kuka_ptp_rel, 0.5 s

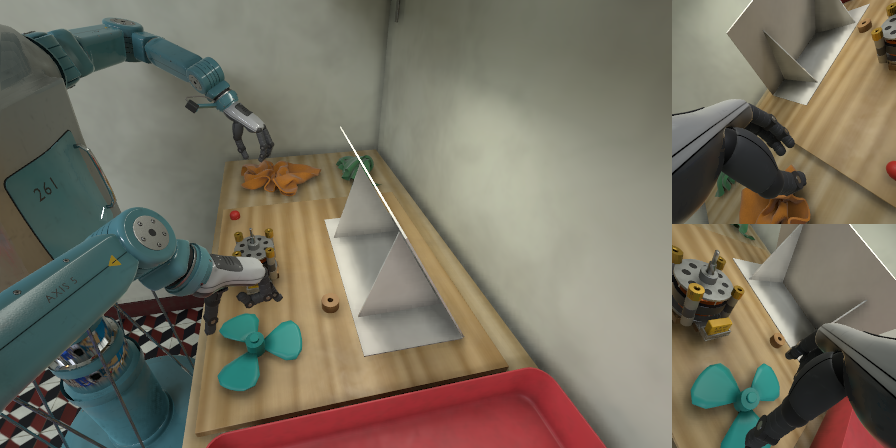R joints 85 63 -100 135 38 -59 64, 411 -190 123, 0 0 -100, 92 38 0, 70, tips 15 -12 123, 16 102 125, 6 44 74. L joints 112 82 -119 127 65 -45 31, 429 308 167, 0 0 -100, -92 39 0, 32, tips 15 -23 124, 24 -70 125, 7 -70 125. Torso joints 319. Base. Camera 482 -548 547, 16 79 -60, 98 -20 1

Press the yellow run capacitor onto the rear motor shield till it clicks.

R: PTP_REL {A1 -3.31, A2 -8.08, A3 2.60, A4 -1.04, A5 -3.47, A6 -8.48, A7 13.18}
R: GRIP(45.8)
R: SET_thumb({thumb_x -0.1, thumb_y 16.4, thumb_z 1.4})
R: SET_index({index_x -0.4, index_y -21.8, index_z 1.2})
L: PTP_REL {A1 -3.15, A2 -10.06, A3 1.18, A4 -1.45, A5 3.02, A6 4.38, A7 -5.77}
L: GRIP(20.7)
L: SET_thumb({thumb_x 0.7, thumb_y -11.9, thumb_z -2.8})
L: SET_index({index_x -0.8, index_y 5.2, index_z -1.0})
L: SET_middle({middle_x -0.5, middle_y 6.4, middle_z -1.8})
